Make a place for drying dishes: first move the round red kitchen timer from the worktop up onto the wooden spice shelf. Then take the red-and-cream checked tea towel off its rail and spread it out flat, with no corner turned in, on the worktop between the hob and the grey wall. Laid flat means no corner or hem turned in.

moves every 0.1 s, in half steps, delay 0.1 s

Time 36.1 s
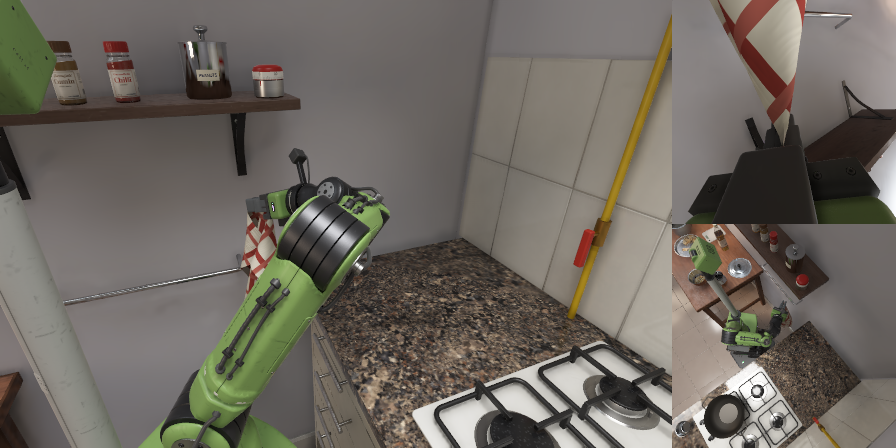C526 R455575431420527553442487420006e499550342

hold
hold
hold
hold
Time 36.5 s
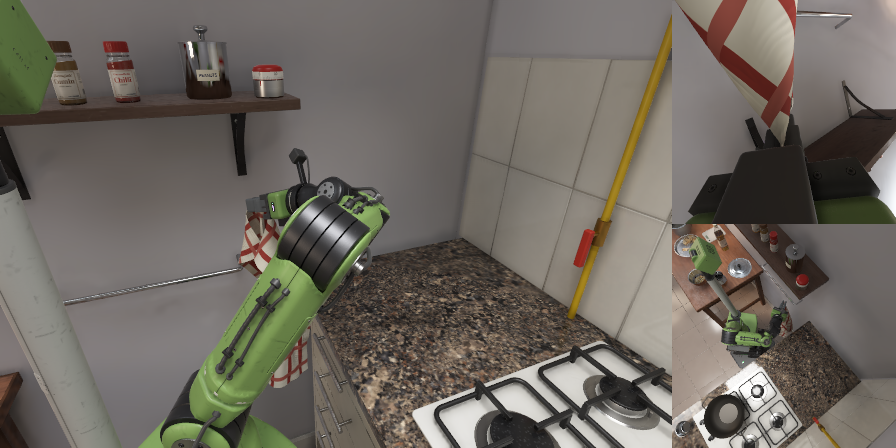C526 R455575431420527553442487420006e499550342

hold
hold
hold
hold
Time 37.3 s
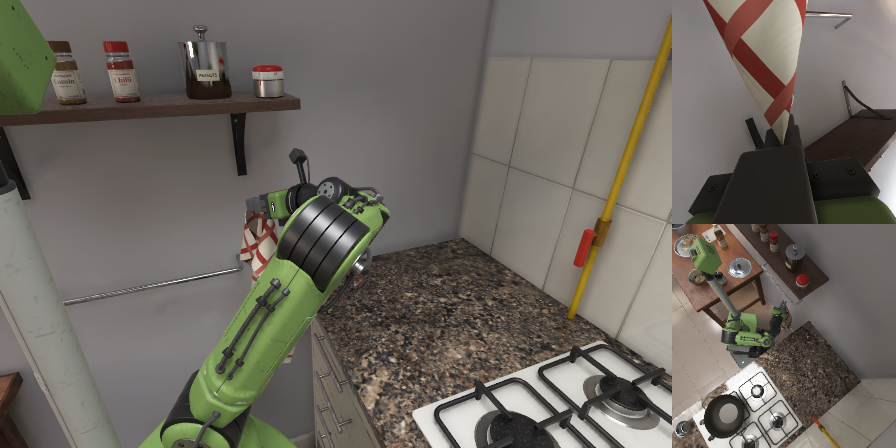C526 R455575431420527553442487420006e499550342

hold
hold
hold
hold
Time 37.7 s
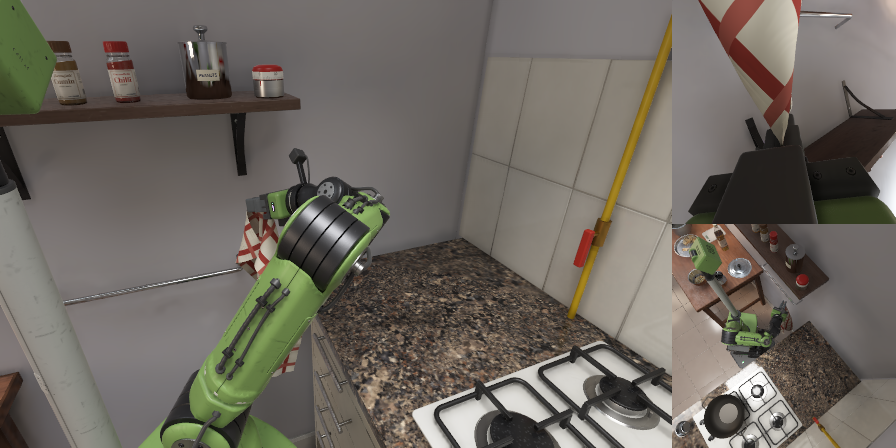C526 R455575431420527553442487420006e499550342

hold
hold
hold
hold
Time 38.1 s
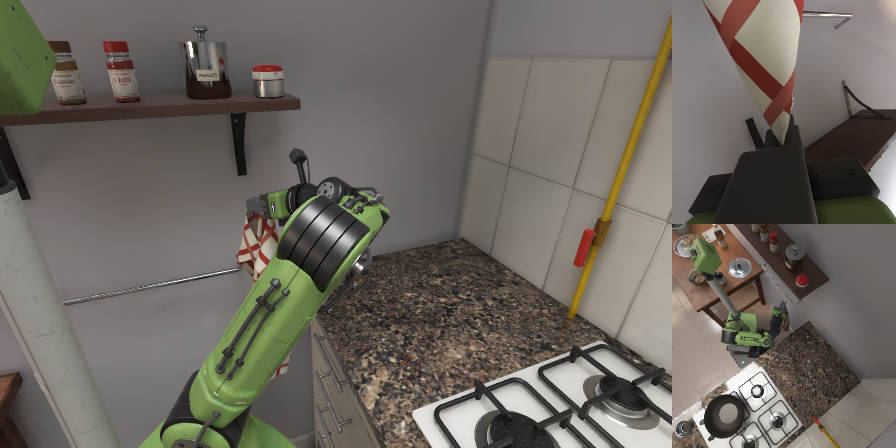C526 R455575431420527553442487420006e499550342

hold
hold
hold
hold
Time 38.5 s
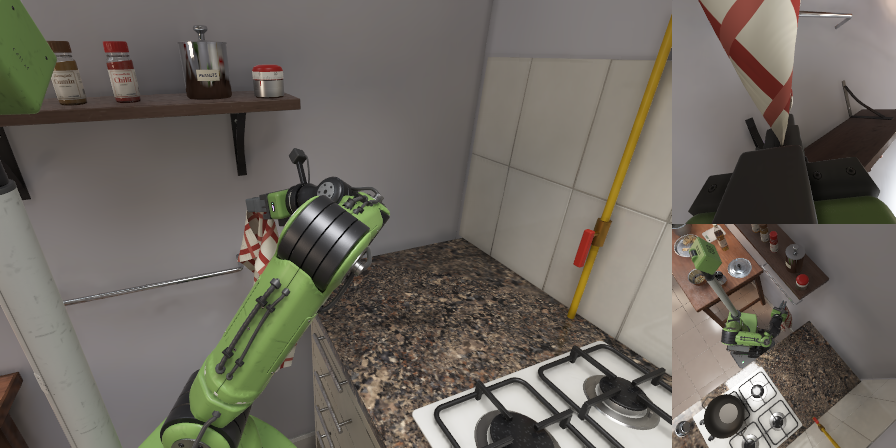C526 R455575431420527553442487420006e499550342

hold
hold
hold
hold
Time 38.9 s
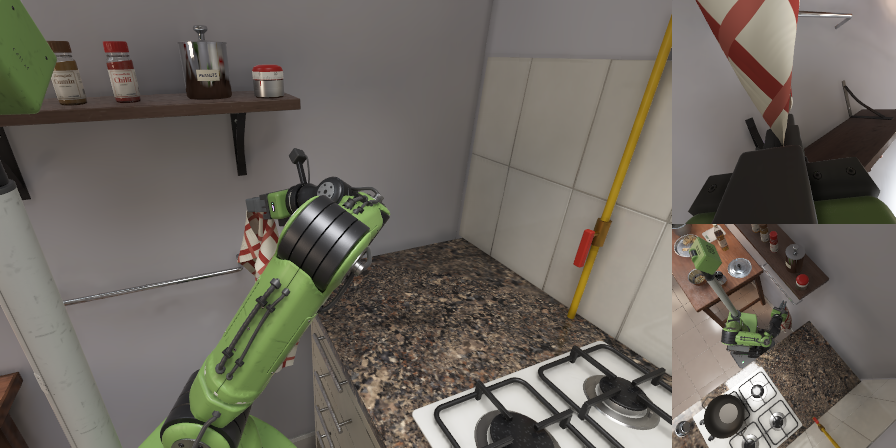C526 R455575431420527553442487420006e499550342

hold
hold
hold
hold
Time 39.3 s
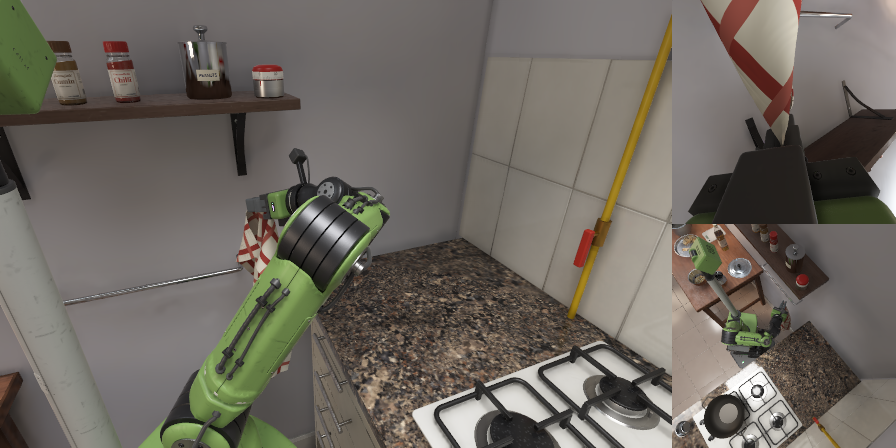C526 R455575431420527553442487420006e499550342

hold
hold
hold
hold
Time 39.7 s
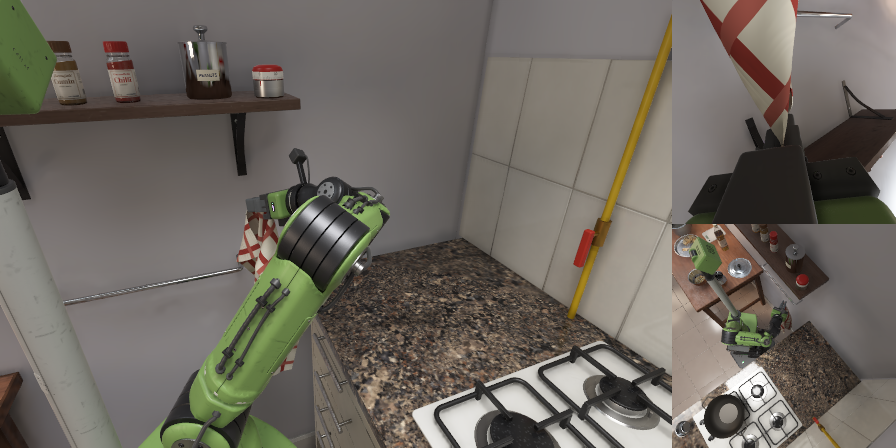C526 R455575431420527553442487420006e499550342

R508522501494506504500
R515548506489512511500
R520568508485516516500
R524582510483518517500
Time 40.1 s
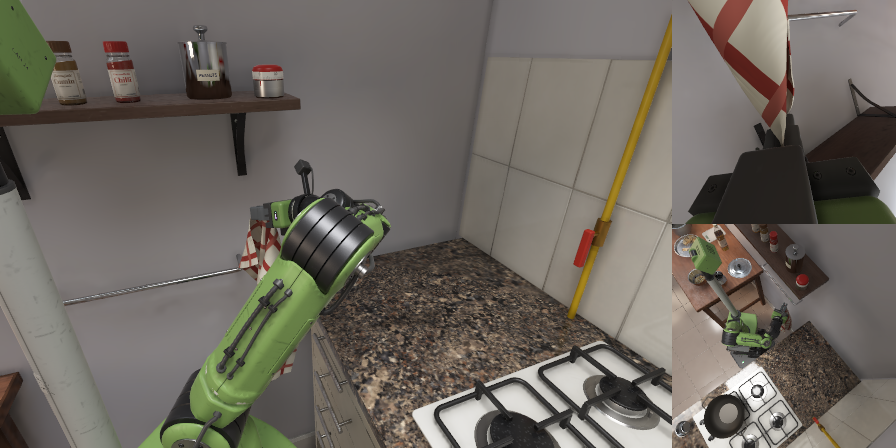C526 R457582432421525556439480424006e500551342

R525590512481520516500
R527594513478522517500
R529596514478522517500
R528596511478522517500
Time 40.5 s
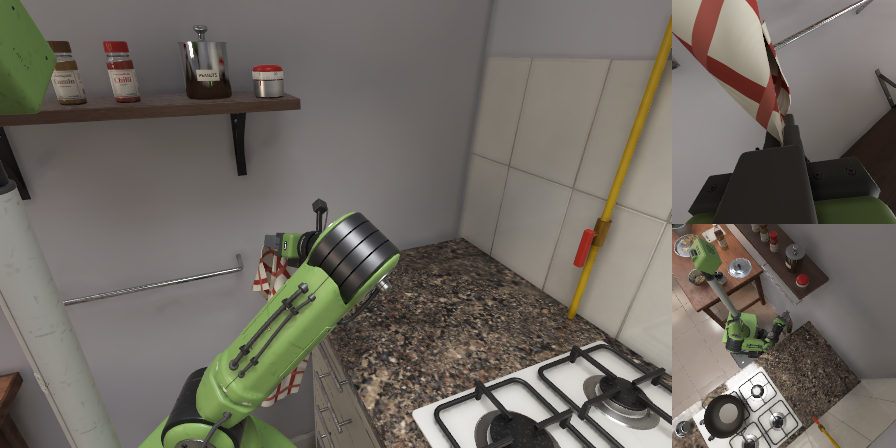C526 R464605436428524565432458440006e510559346

R528590511480520518500
R526586510481520516500
R522576509483518515500
R519564507487516512500
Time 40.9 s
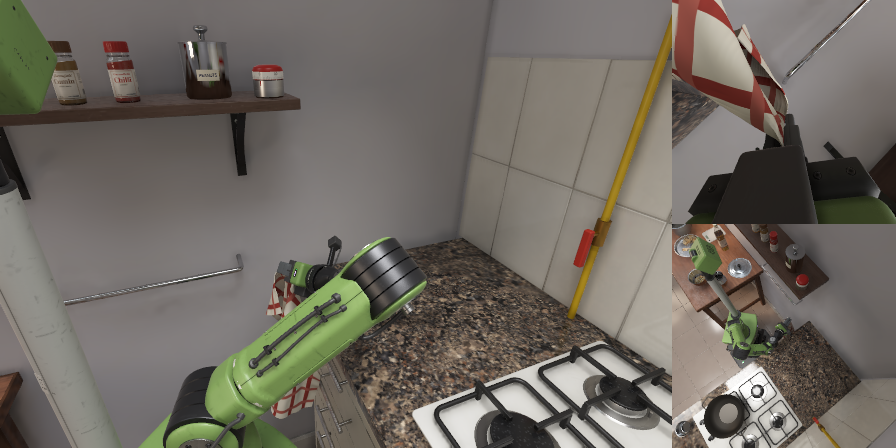C526 R470624438435525572431442457006e520570350

R515550506488512508500
R510536502491508507500
R504518500
R503504499497502501500
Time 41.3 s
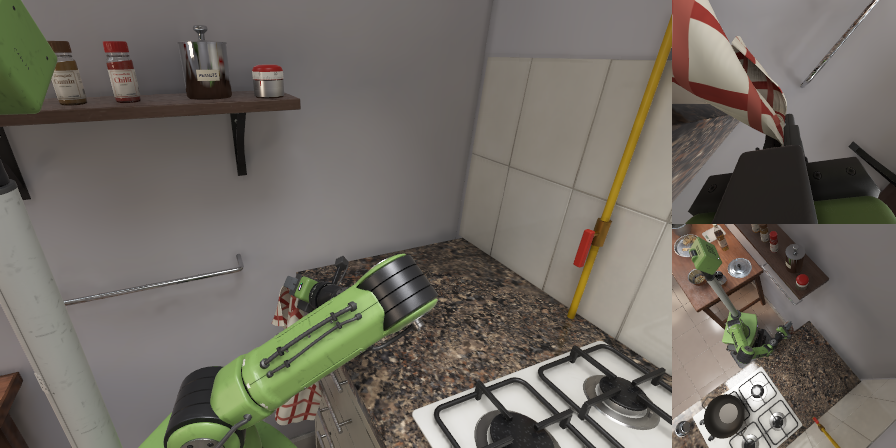C526 R472633439438526574432436465006e524576352

R500498500
hold
hold
hold
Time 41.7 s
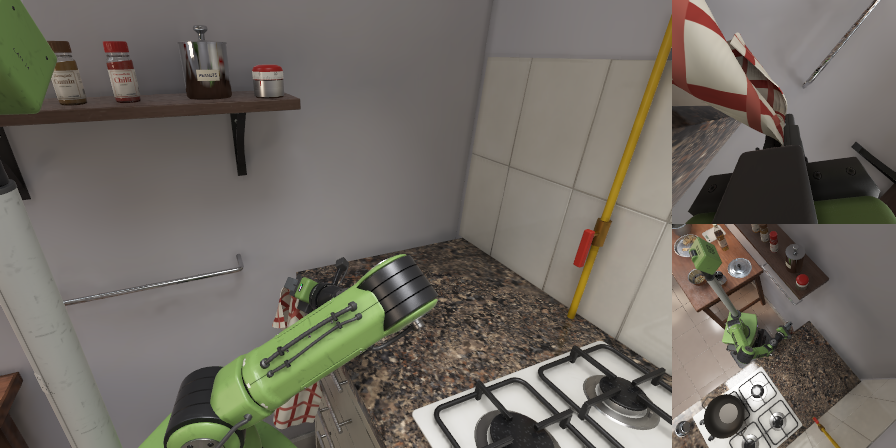C526 R472633440439527574431436466006e523576353

hold
hold
hold
hold
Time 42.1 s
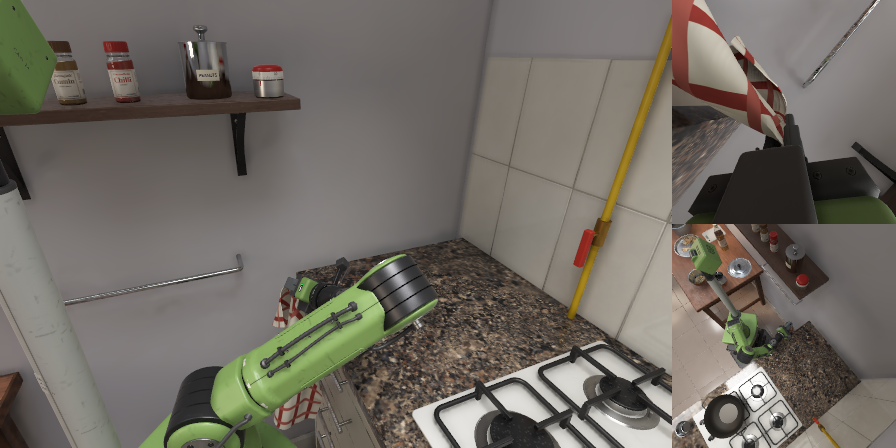C526 R472633440438527574431436466006e523576352

hold
hold
hold
hold
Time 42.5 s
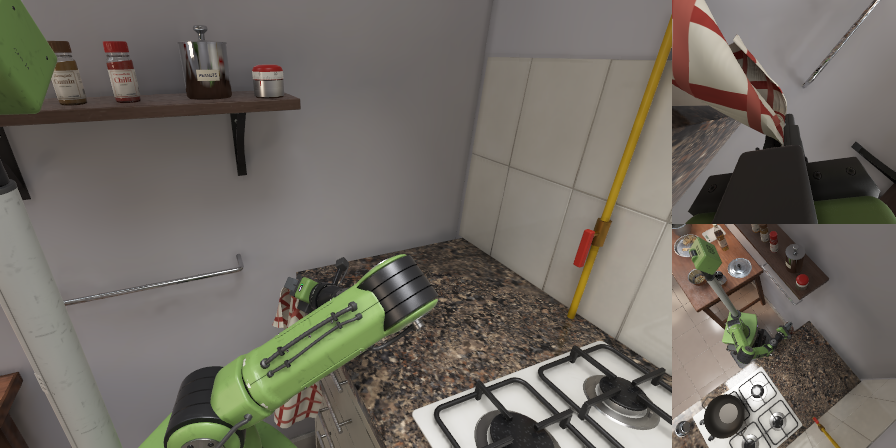C526 R472633440438527574431436466006e523576352

hold
hold
hold
hold
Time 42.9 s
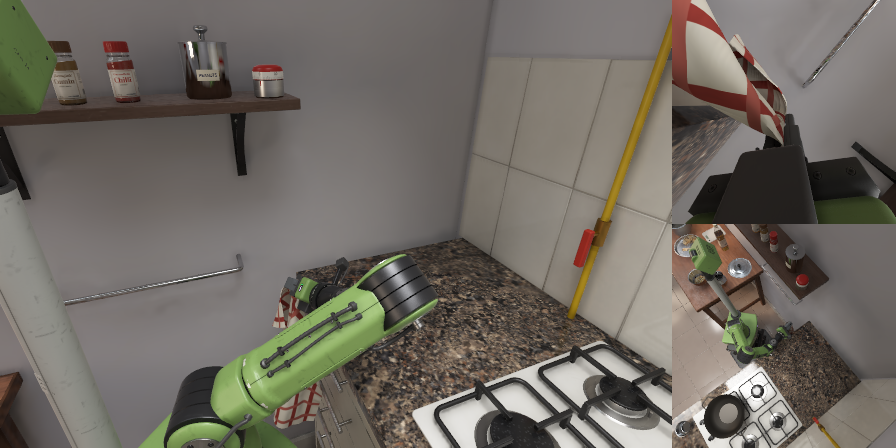C526 R472633440438527574431436466006e523576352

R520502504501504498500
R541508510503506499500
R553512513503508499500e517524490
R557514514501508496500e515522489
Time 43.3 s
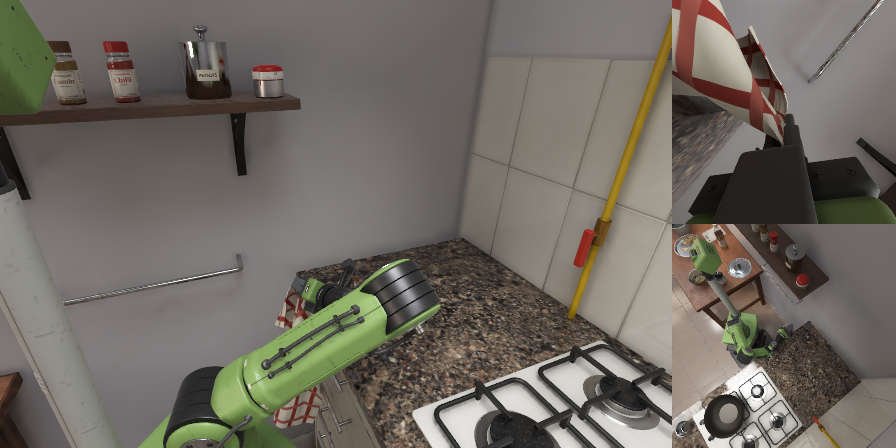C526 R480635442441526577430436468006e525579351

R561512514502508494500
R565510515501508496500
R569506515501508496500
R571506516502506494500
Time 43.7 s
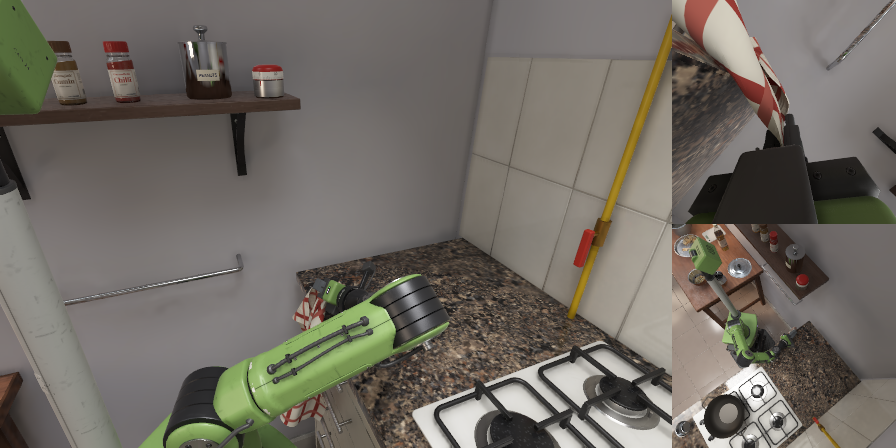C526 R494637445447527580426439471006e528583350

R574504514503504493500
R574502514503504493500
R576502515504504491500
R578502516504504489500
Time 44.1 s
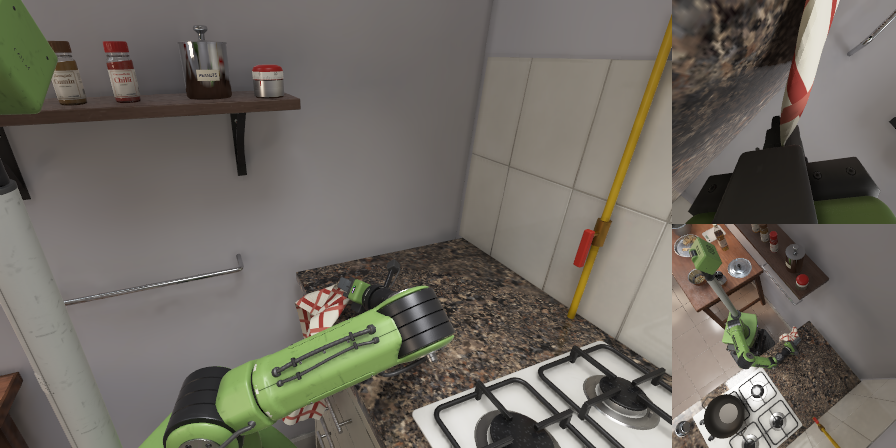C526 R510639449450528582422444472006e530587349

R578502516504504484500
R579502517506504481500
R579502517506504479500
R582502516507504477500
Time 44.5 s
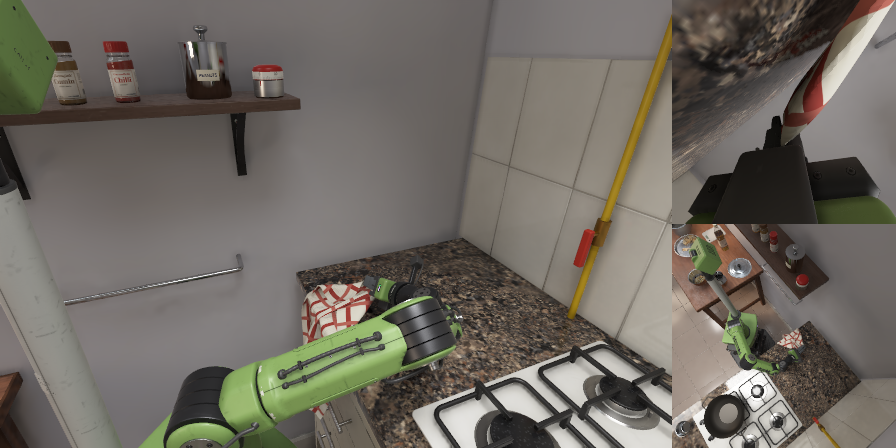C526 R527640452456531584415456472006e532593352

R582500516508504475500
R579500517510504476500
R579498517510506476500
R579498517508506475500
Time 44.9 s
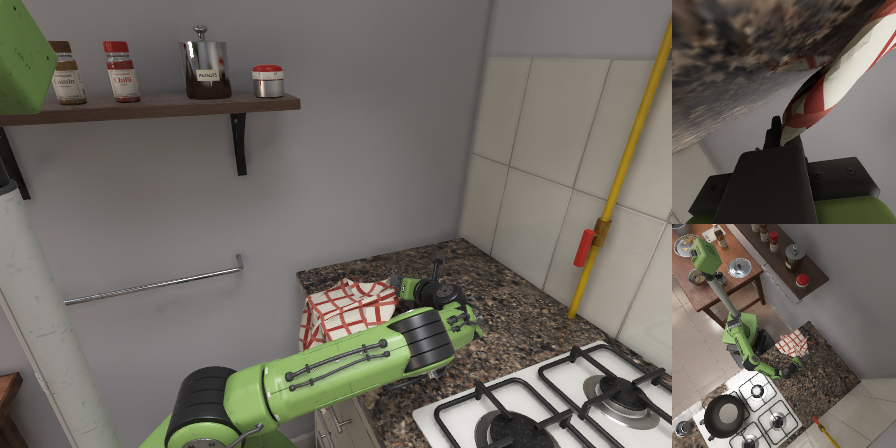C526 R545640456464533587408473472006e533601356

R574500514507504477500
R564500513506504481500
R549498511506504485500
R538496508504502489500
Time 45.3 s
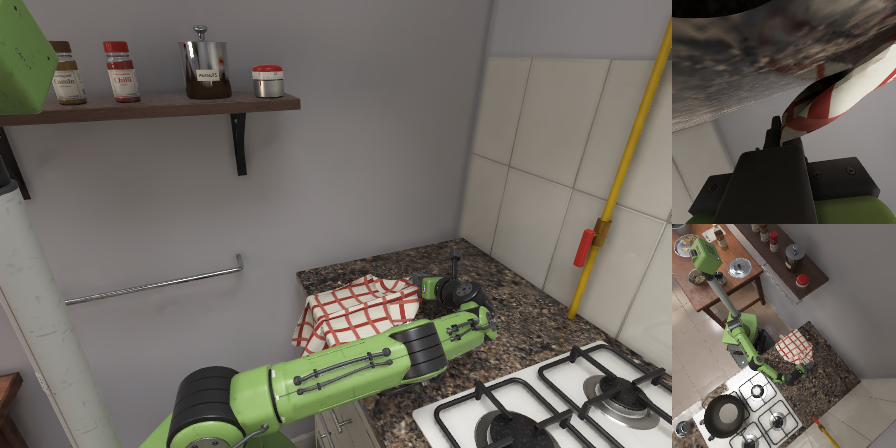C526 R559640459471534589404488473006e533612362

R520498504503502493500
hold
R499496497
hold
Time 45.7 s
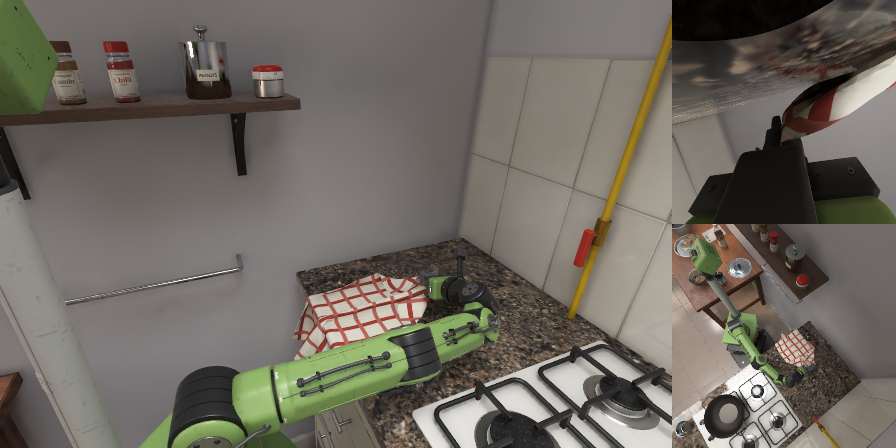C526 R562641460473534590404492474006e533615364

hold
hold
R498496499
hold
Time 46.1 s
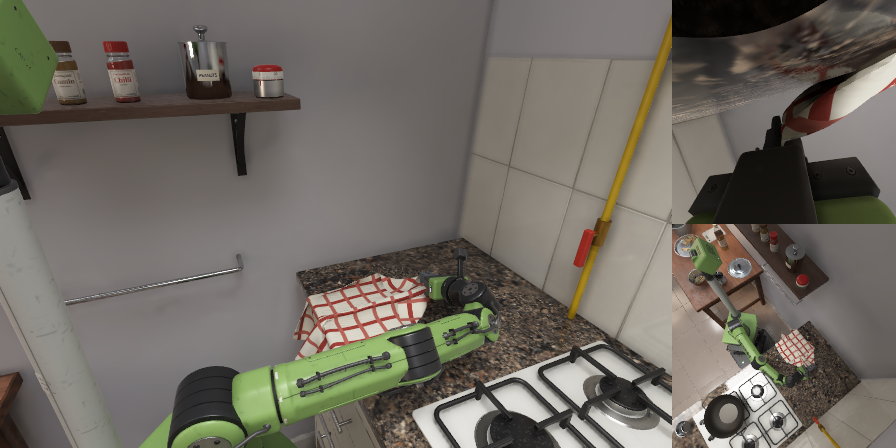C526 R562641460473534590404491474006e533615364

hold
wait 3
R498498499500498500511
R506502500501498498500
R516506502500500496522
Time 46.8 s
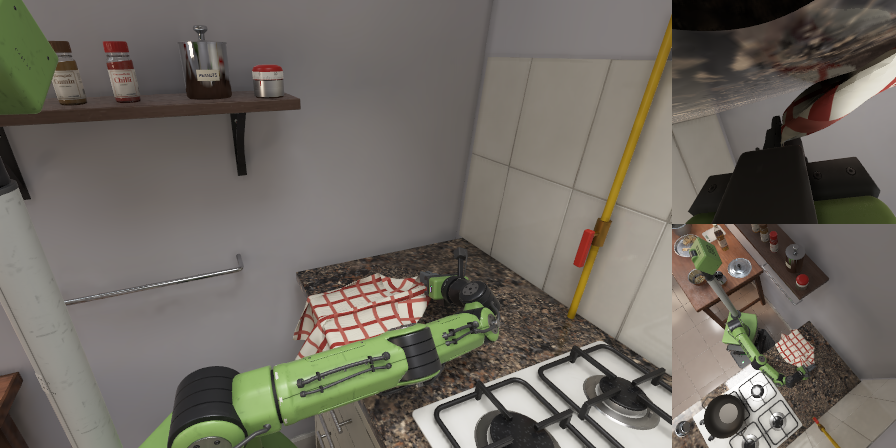C526 R562641460472534590404492473006e532617366

R520506504500500494500
R521502502501502492500
R531492497501510492500e494508515
R541476495497520490500e502484494
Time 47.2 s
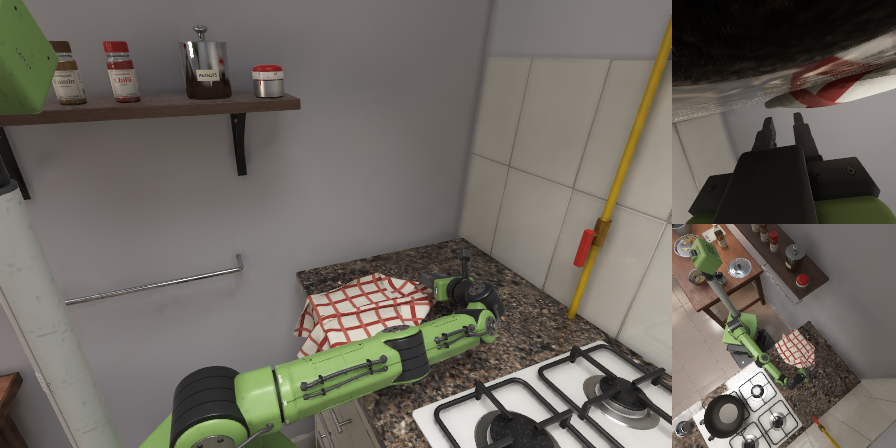C526 R567642460475535590403496474028e530622371

R526456493490524492500e511426468
R508444486484524496500e508370454
R497440475479526498500
R488444470475528499494
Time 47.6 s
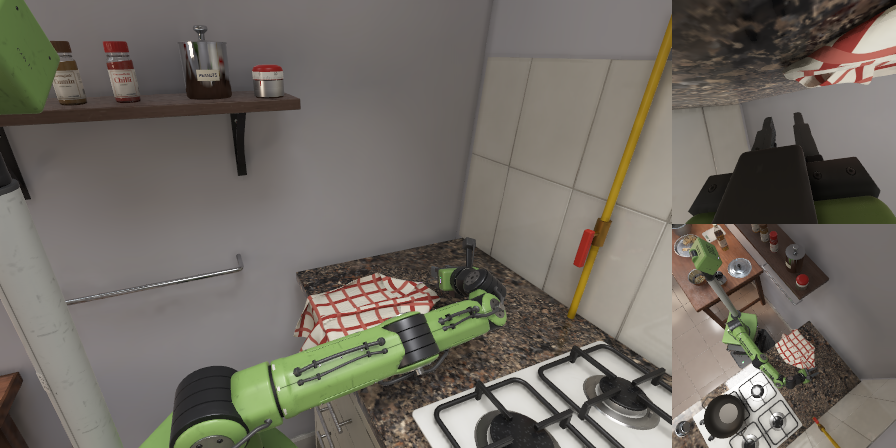C526 R572633459492543590400499491028e530598363

R476450469472528500500
R461460467470526499490
R451468466470524499500
R446472463470524501492
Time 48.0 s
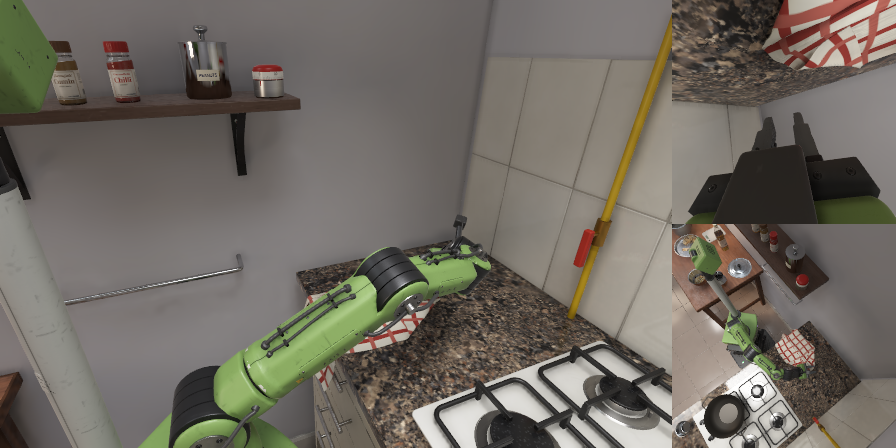C526 R567624452510560579401501512018e516569362

R446474463470524501500
R446472463470524501496
R448474464471524502500
R451474467474522500500
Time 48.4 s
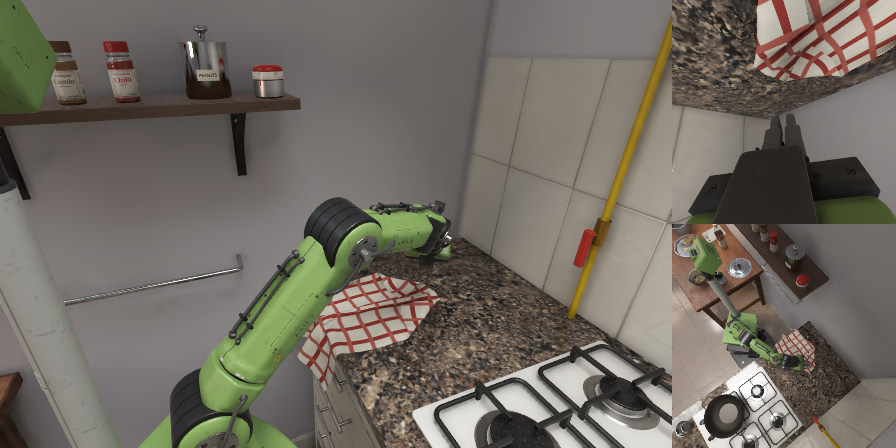C526 R556618444523575562405504530009e498554363

R464482477480514501500
R483492489
hold
hold
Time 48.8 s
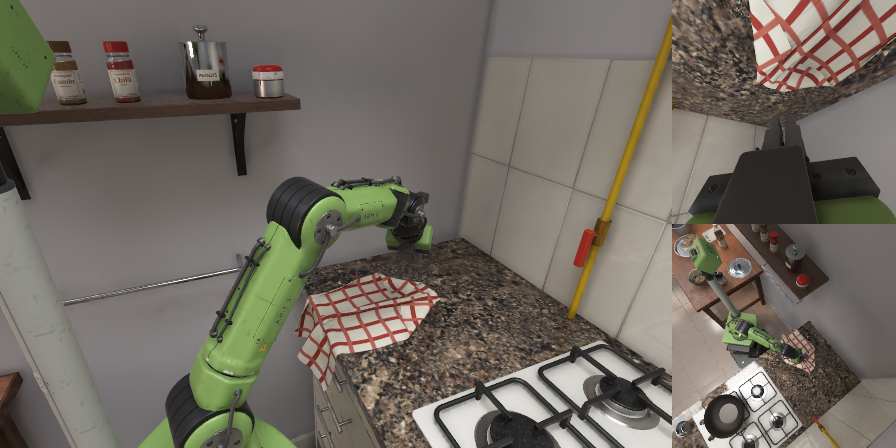C526 R550615440527582551408508537009e492551363

R498498499
R496496499500500500500
R498498499498498499500
R497506501489490496500
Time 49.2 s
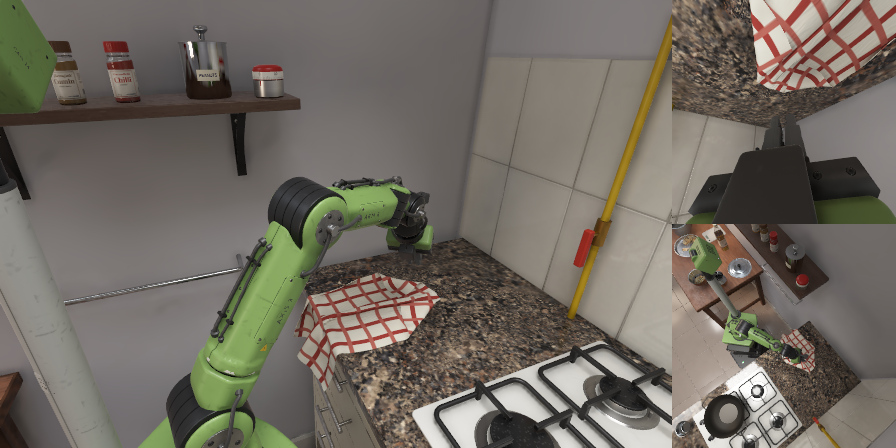C526 R550615440527582551407508537009e492551363

R495514502482480491500
R493518506478474489500
R494518504477474489500
R494516504477474489500
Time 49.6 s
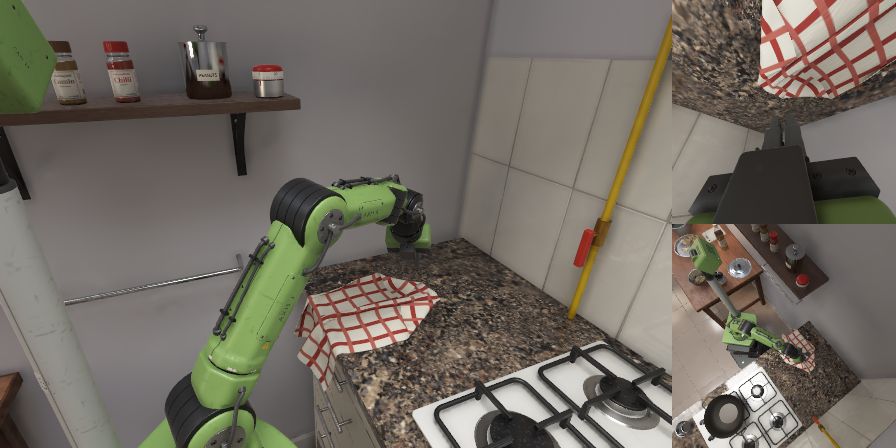C526 R549618441526586544404516524009e493553367

R495516502477476489500
R495516502479476487500
R497516503479474487500
R497516503477474489500
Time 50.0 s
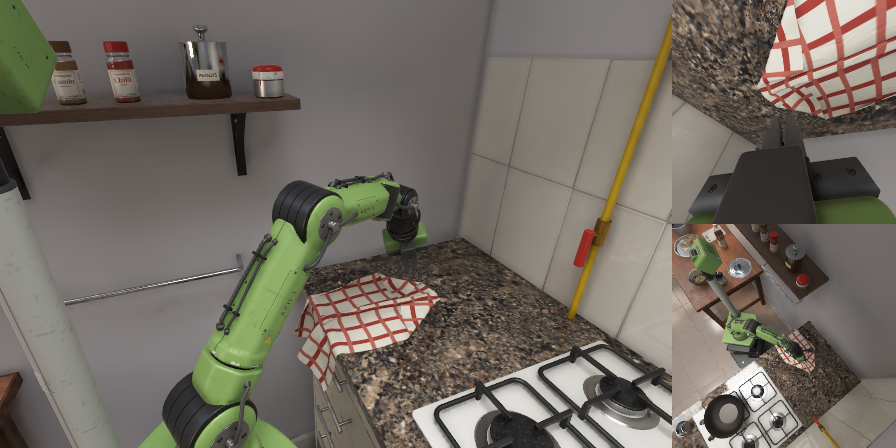C526 R548622442526590534404527502009e492555374

R496516505477474489500
R494516504477476489500
R495516502477476489500
R497514503478474489500
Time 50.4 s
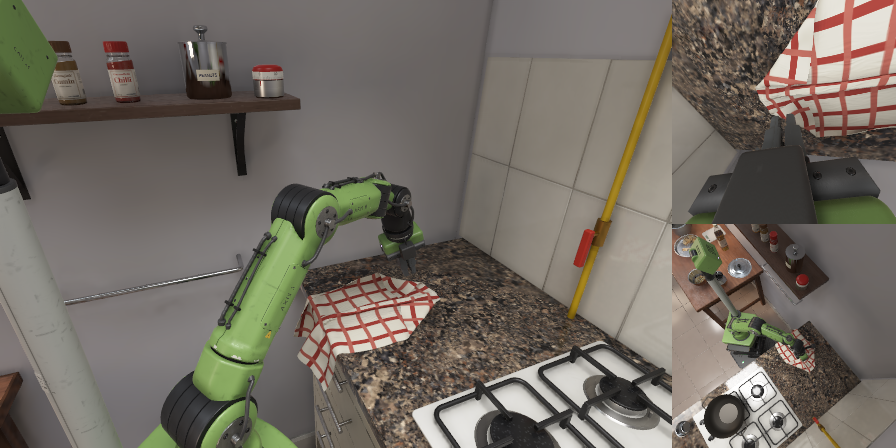C526 R547626444528593523408533478009e489559381

R499516504478474489500
R497516501477476487500
R497514503477476487505
R497514503477474489500
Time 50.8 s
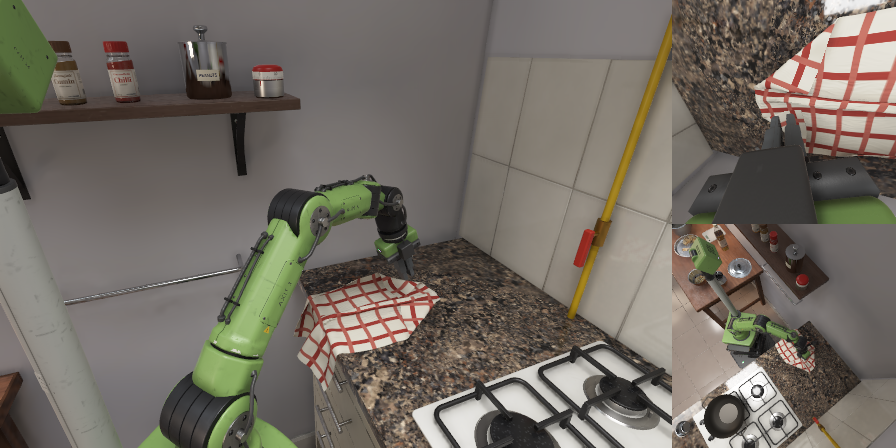C526 R547630445534593512419535453009e485564390

R499514504478474489500
R499514504478476489500
R497514503477476489500
R497516503477474489497
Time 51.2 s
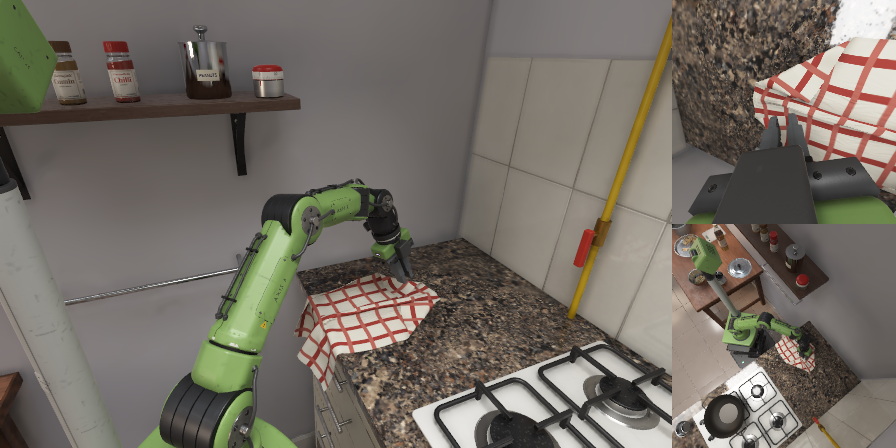C526 R546634446540592503433531433014e481568396

R499514504477474487500
R500512504479476487500
R499514504478476489500
R499514504477474489500
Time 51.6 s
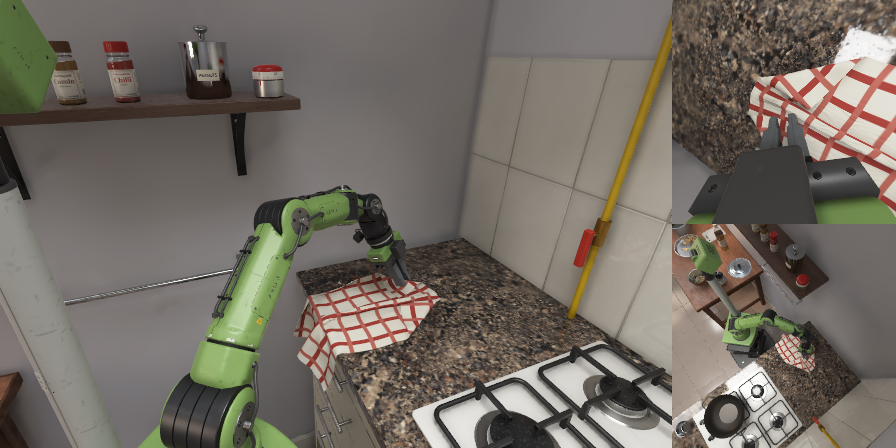C526 R546637447548588496450524417011e476573401

R499514504477474489500
R498512506477476489500
R500512506478476489500
R500510504482478491500
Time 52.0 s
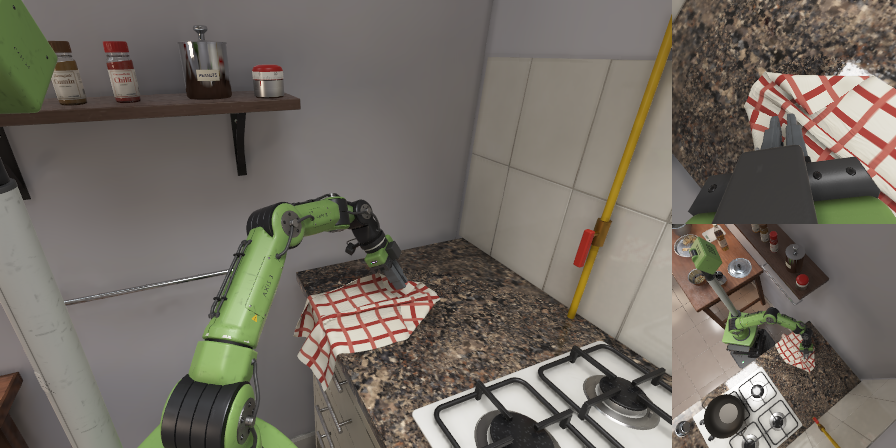C526 R545640449555583491466513407011e472577405

R500508500486484492500
R498502499493492495500
hold
hold
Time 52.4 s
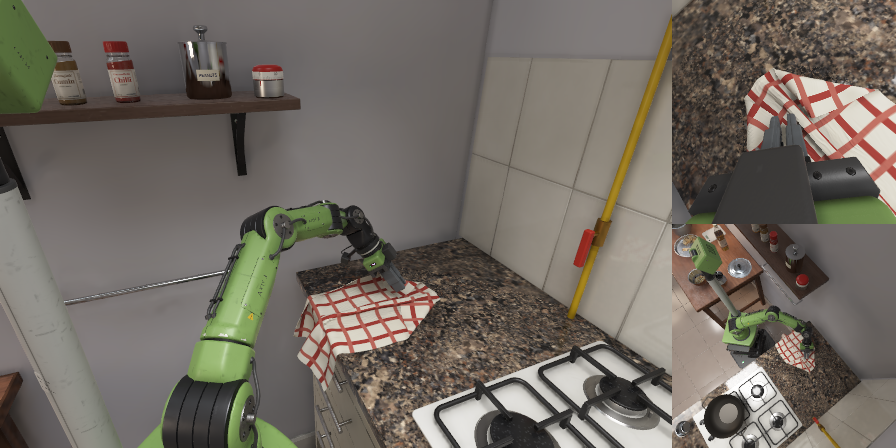C526 R545643450561579490478504403011e468580407

hold
hold
R501498496
R503500497
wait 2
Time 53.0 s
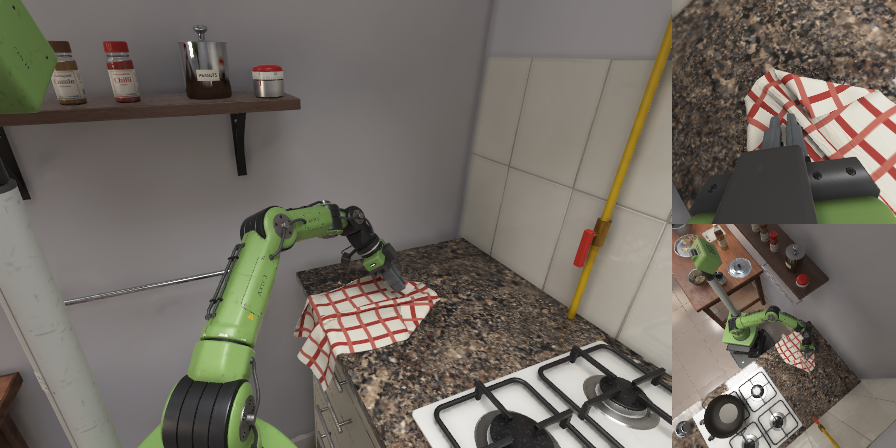C526 R545643450561579490478505403011e469580407

hold
R501516496
R504532495
R504530495
R501518496
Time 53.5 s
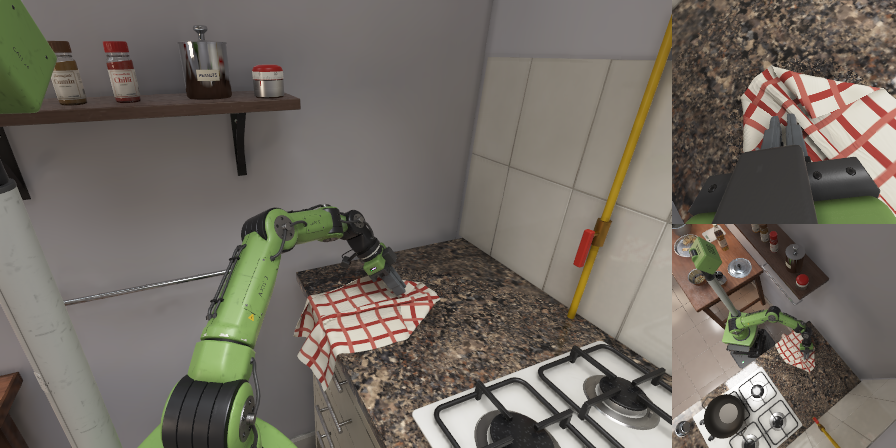C526 R546647450561579490478504403011e469582408

R500510496
R501506498500500500517
R502506505497498501500
R503506514495498502534
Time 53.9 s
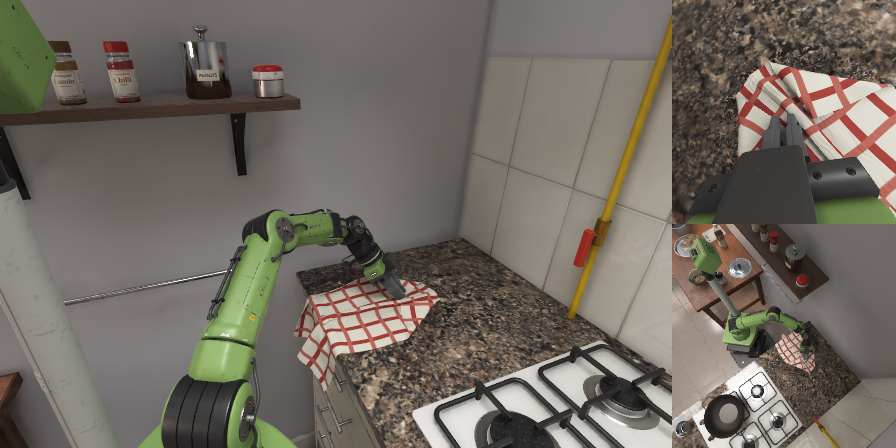C526 R546649449561578490478505403011e469583409

R506506517
R506506517497500501540
R505506515497500501532
R505506515497500501534
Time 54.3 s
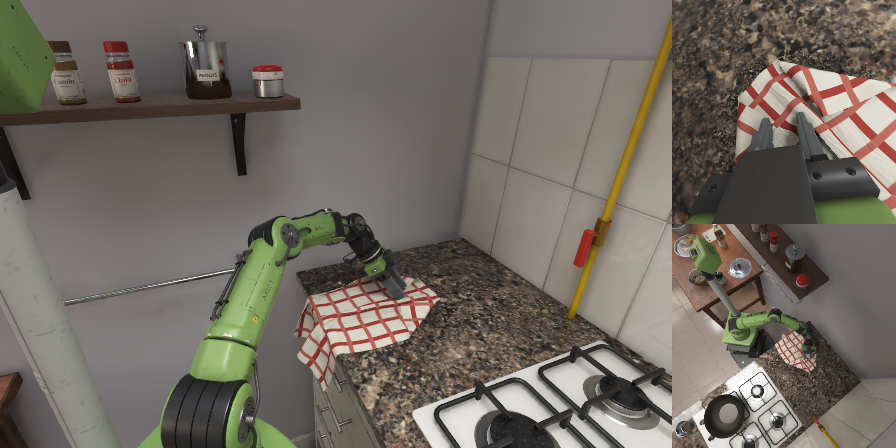C526 R547649454561578488479502402050e472589411

R505506515
R506506513499500502522
R506506517
R507506516
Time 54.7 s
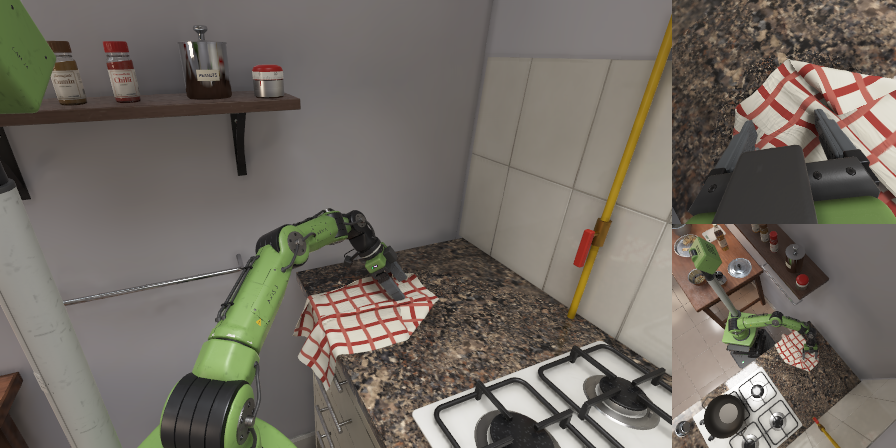C526 R547649457561578488479501402090e475593412

hold
R503506503499500502497
R504500506499496502500
R509494510498490499490
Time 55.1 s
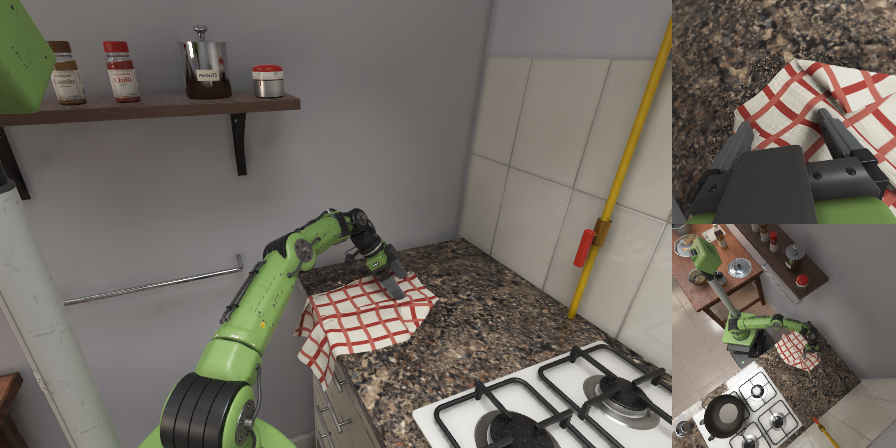C526 R548649460561578487478501402093e478598412

R515492521497480497500
R520492532499472493490
R521494539501468492500
R520496540501466492491
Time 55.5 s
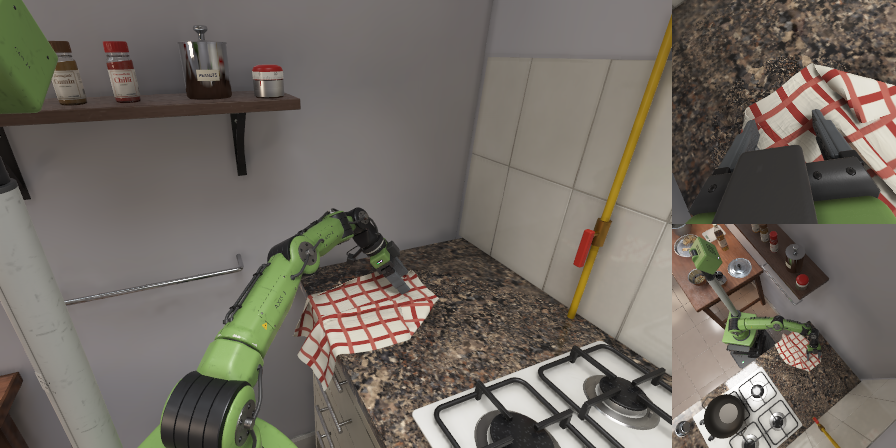C526 R552648466565576496494500400074e480599412

R519498540501466492500
R519498540501468492491
R516496541503468493500
R516496541503468493491
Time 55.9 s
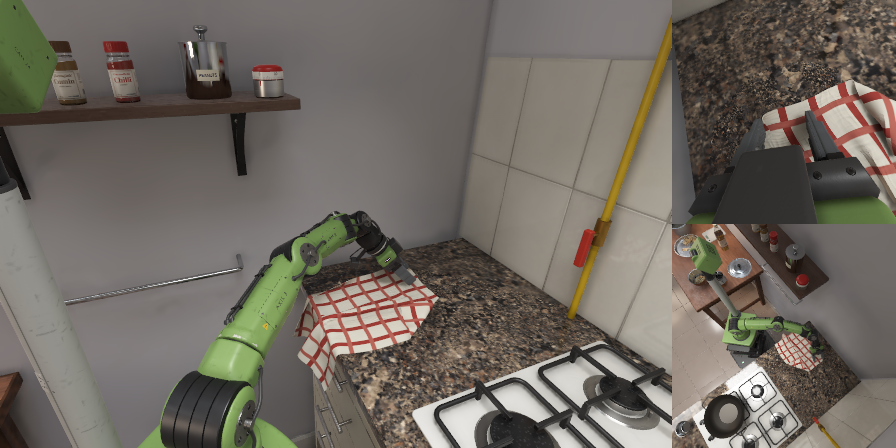C526 R556648475568572513519499402056e482600412

R512496539503468493500
R511492537503470493500
R506474522503480497500
R500452504
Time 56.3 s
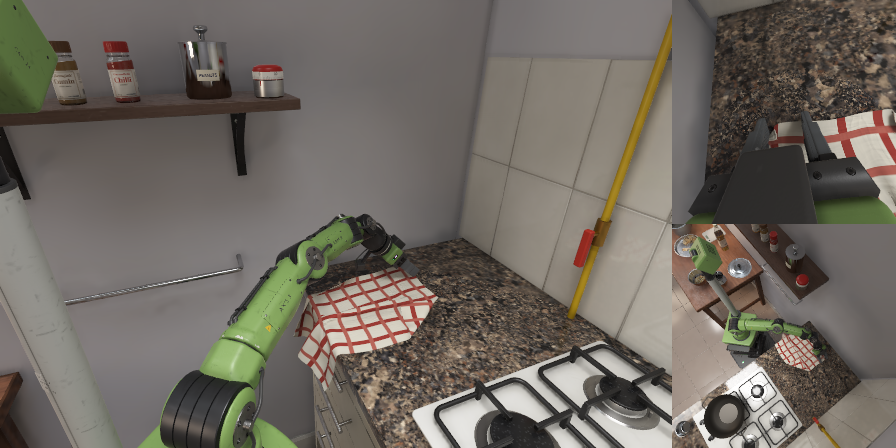C526 R558648483567569527538499408047e484601411

R490434483
R482432469
R484456476
R494484489
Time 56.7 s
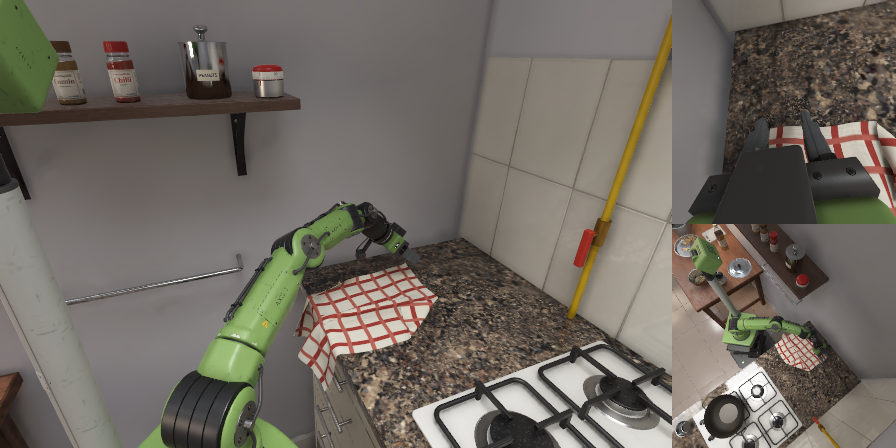C526 R556634480566568531542500409047e479589409

hold
hold
R496498468496490505493
R488500439492478510484e473436476
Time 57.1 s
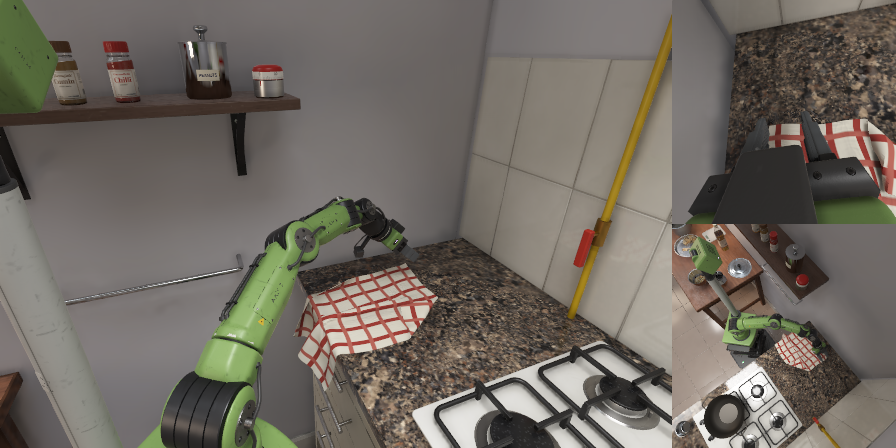C526 R555635480566569531542500409047e478586408

R481500419490472513500
R478502409488470514476
R479502408487468516500
R481504408487466516492
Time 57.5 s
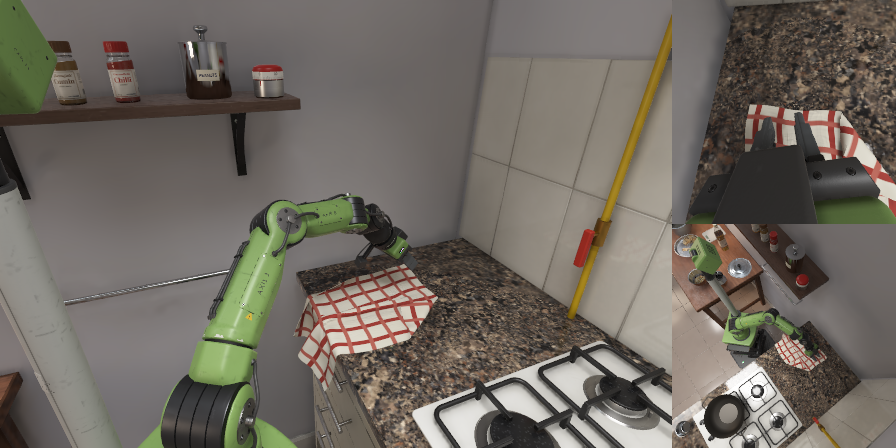C526 R551635463552577537561498420023e474570399

R482504411487468516500
R482502420488472514496
R485500434491478512500
R490502451493484508500
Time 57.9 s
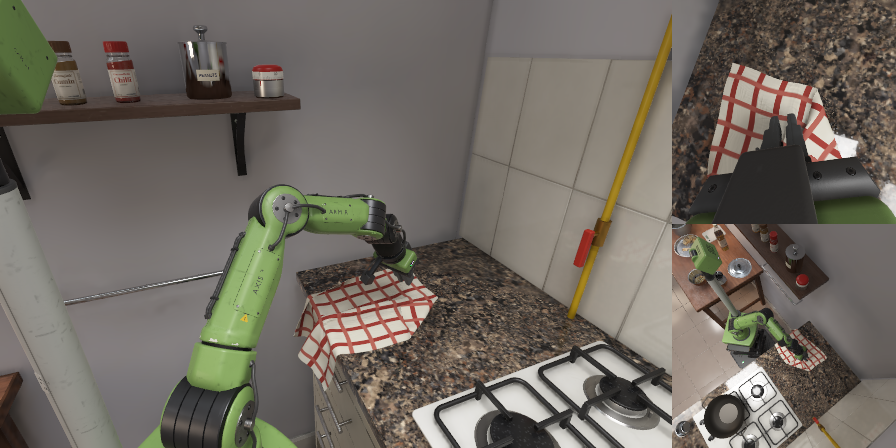C526 R547636445535585541577499436011e478562391

R495500474496490505500
R499500491
hold
hold
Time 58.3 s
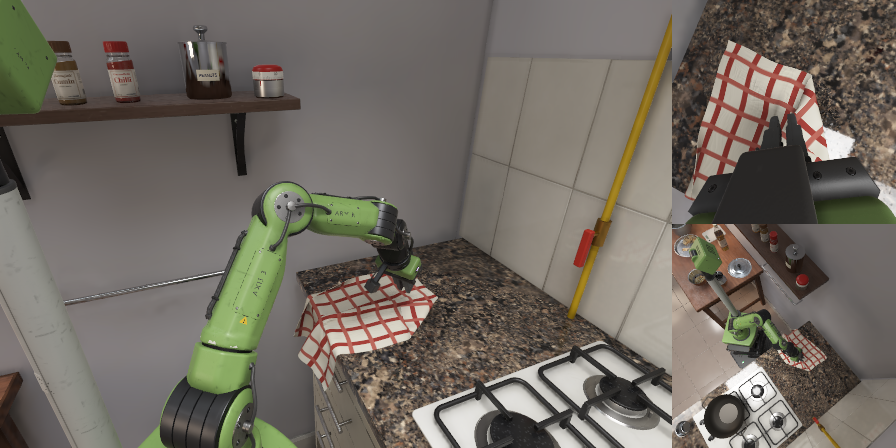C526 R546636441530586541581500441011e479561389

R497524497497496497500
R493552495494492493500
R494556498496494494500
R496542499497496497500
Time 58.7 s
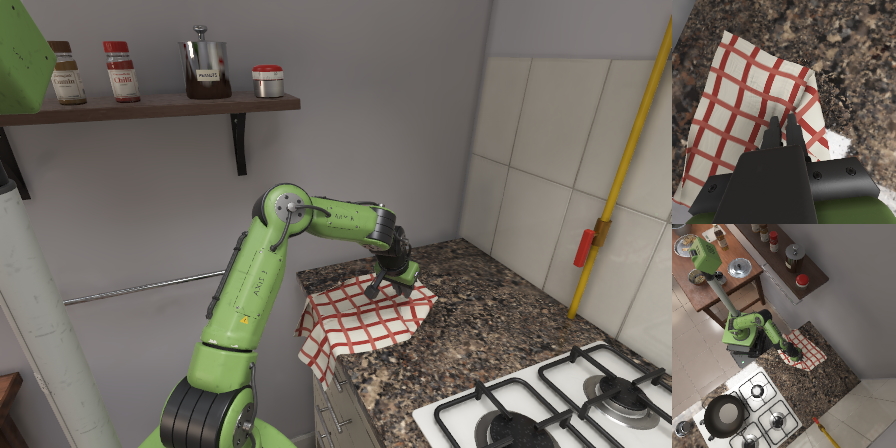C526 R545644441531587539583496444011e478564393

R497526497e500518517
R499516497
R501510498
R501508496500500500516
